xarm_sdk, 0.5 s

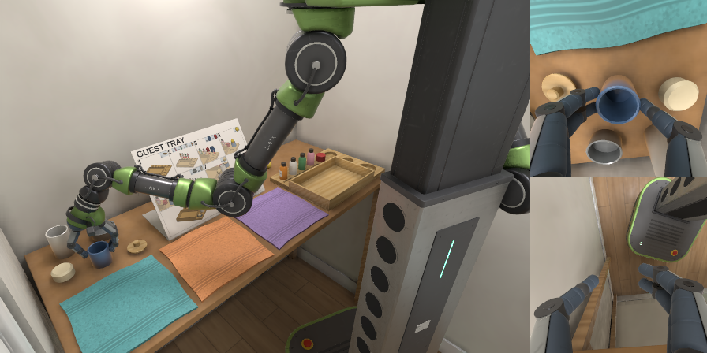R 167 -296 -12, 0 0 -100, -34 94 0, 55, tips 0 -37 146, 12 36 147, -12 36 147. L 304 765 50, 0 0 -100, -12 99 0, 51, tips 0 35 145, 12 -34 146, -12 -33 147. Base. Camera -519 574 677, 81 -32 -50, -38 -93 -2
right.set_servo_cartesian([167.3, -295.8, -12.3, 180.0, 0.0, -159.9])
right.set_gripper_position(372)
right.move_thumb(0.0, -36.7, 145.7)
right.move_index(11.5, 35.6, 146.6)
right.move_middle(-11.5, 35.6, 146.6)
left.set_servo_cartesian([304.4, 765.0, 49.9, -179.9, 0.1, -173.3])
left.set_gripper_position(347)
left.move_thumb(0.0, 35.0, 145.4)
left.move_index(11.5, -33.6, 146.5)
left.move_middle(-11.5, -33.5, 146.8)
base.move(0.0, 0.0, 0.0)

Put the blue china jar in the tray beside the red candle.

right.set_servo_cartesian([167.3, -296.0, -12.3, 180.0, 0.0, -159.9])
right.move_thumb(0.0, -37.0, 145.7)
right.move_index(11.5, 35.6, 146.2)
right.move_middle(-11.5, 35.6, 146.2)
left.set_servo_cartesian([304.5, 764.9, 49.9, -179.9, 0.1, -173.3])
left.set_gripper_position(223)
left.move_thumb(0.0, 17.9, 141.4)
left.move_index(11.5, -19.6, 143.5)
left.move_middle(-11.5, -19.4, 143.8)
base.move(0.0, 0.1, 0.0)
